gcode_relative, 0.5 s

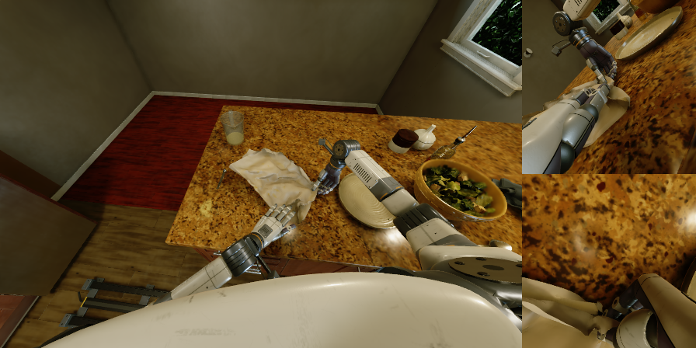R 497 -315 935, -37 68 -63, 28 -57 -77, 0, tips 14 40 125, 20 50 125, 4 47 125, -12 47 121, -28 49 109. L 327 -99 947, 23 -23 -95, -60 74 -32, 29, tips 56 -104 74, 27 -143 97, 5 -153 102, -17 -142 102, -39 -123 85. Base. Head -9 53. Camera 121 -11 1598, 59 -10 -80, -16 -99 0

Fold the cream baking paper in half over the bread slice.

T2 G91 G1 X19.1 Y-23.5 Z29.5 A6.7 B6.9 C1.3 S28.6
